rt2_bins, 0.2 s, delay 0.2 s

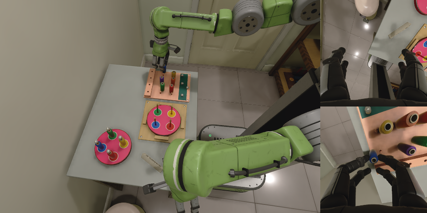R 537 -236 51, 1 0 -100, 26 97 0, 17, tips 18 -16 147, 18 17 147, -18 14 146, -18 -14 146. L 426 330 164, -1 0 -100, 37 -93 0, 126, tips 18 74 147, 18 -74 147, -18 -74 147, -18 74 147. Base. Camera 468 393 696, 6 -51 -86, -99 -11 -1

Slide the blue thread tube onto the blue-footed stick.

0 128 128 129 128 128 128 255 128 129 128 128 127 129 128 127 128 128 129 128 128 128 128 128 128 128 0 128 128 128 128 128 128 128 128 128 128 128 128 128 128 128
